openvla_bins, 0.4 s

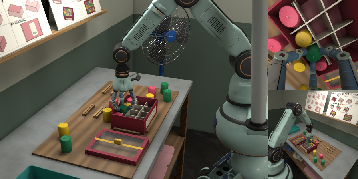R -50 75 1426, 0 90 43, 17 43 -89, 36, tips 0 -26 146, 23 13 146, -23 13 146. Base. Camera 776, 0 -90 -44

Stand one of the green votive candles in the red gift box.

128 128 128 128 128 128 73 128 122 130 136 132 130 120 132 130 128 128 128
